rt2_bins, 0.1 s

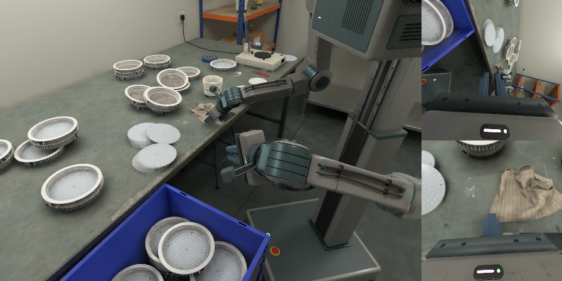R 433 -368 767, 46 -46 -76, -71 -71 0, 0. L 462 172 1003, 24 -83 -51, 10 -50 86, 12. Camera 607 657 1412, -15 -79 -59, -98 19 -1

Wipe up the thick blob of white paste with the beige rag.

0 132 131 128 128 128 128 254 128 128 128 128 128 128 226
